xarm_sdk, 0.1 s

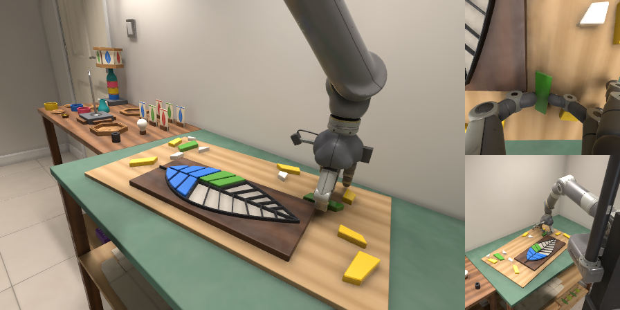R 736 117 26, 3 3 -100, 77 64 4, 19, tips 0 -22 158, 30 119 162, 0 20 160, -30 114 166. Base. Camera 356 -275 339, 31 87 -39, 95 -31 6
arm.set_servo_cartesian([735.8, 117.0, 26.3, 177.8, 0.0, 129.9])
arm.set_gripper_position(104)
arm.move_thumb(0.0, -22.4, 157.9)
arm.move_index(30.3, 118.7, 162.0)
arm.move_middle(0.0, 19.6, 160.4)
arm.move_ring(-30.3, 114.1, 165.9)
base.move(0.0, 0.0, 0.0)

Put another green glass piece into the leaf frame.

arm.set_servo_cartesian([735.9, 117.1, 29.1, 177.7, 0.0, 129.8])
arm.set_gripper_position(22)
arm.move_thumb(0.0, -10.4, 151.9)
arm.move_index(30.3, 110.5, 168.1)
arm.move_middle(0.0, -0.4, 149.4)
arm.move_ring(-30.3, 110.0, 169.0)
